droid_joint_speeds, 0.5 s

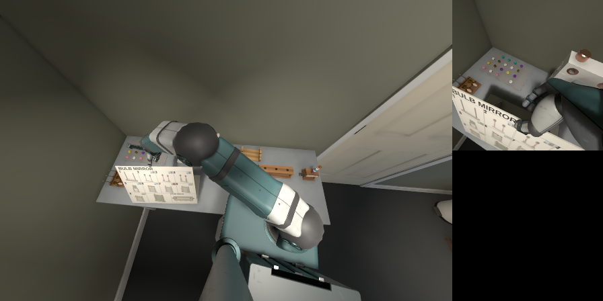R joints -72 56 79 25 75, 233 639 290, -51 30 -80, 86 13 -50, 30, tips 15 24 124, 21 70 125, 4 70 125. Torso joints 875. Base. Head 12 62. Camera 3 187 1028, 46 10 -88, 22 -98 0

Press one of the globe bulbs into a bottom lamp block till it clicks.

[0.10, -0.19, 0.37, -0.06, -0.22, 0.54, 0.000, -0.014, 0.001, -0.001, 0.013, 0.000, 0.000, 0.014, 0.000, 0.000, 0.000, 0.000, 0.000, 0.00, 0.00]
